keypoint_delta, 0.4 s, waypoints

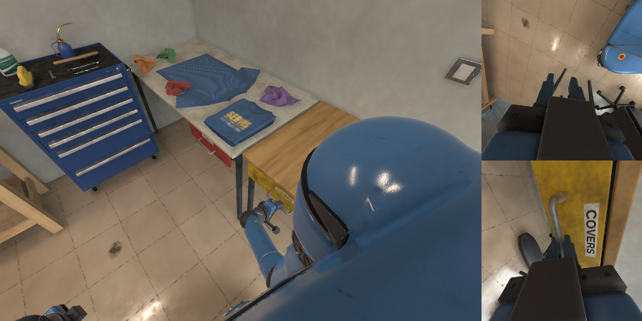R 181 902 511, 67 47 57, 35 -88 32, 12. L -428 719 51, -17 97 18, 78 24 -58, 32. Base. Head -43 49. Camera 1610, 0 75 66, 100 0 0

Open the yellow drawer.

R386500395504488506496509499 L499500499500501500500501500 B500500500
